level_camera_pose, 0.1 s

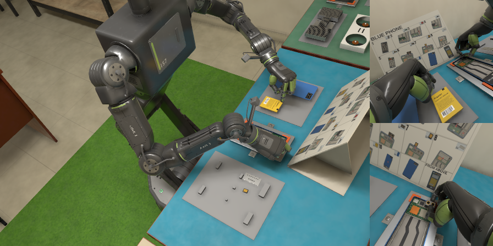R 145 980 636, 23 91 34, 82 0 -57, 4, tips 18 33 107, 19 59 108, 6 45 64, -10 42 57, -22 41 52. L 194 948 825, 0 87 -49, -64 37 67, 0, tips 21 -44 80, 18 -48 125, 6 -44 74, -10 -40 66, -22 -39 59. Base. Camera 1010, -14 77 62, 98 18 0
R536745409523591534582500443004t500500500i500500500m500500500r500500500l500500500 L549737456500587451436537567000t500500500i500500500m500500500r500500500l500500500 B500500500

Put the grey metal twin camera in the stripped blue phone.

R536747409523591533582500443000t500503498i501496498 Ll500500501
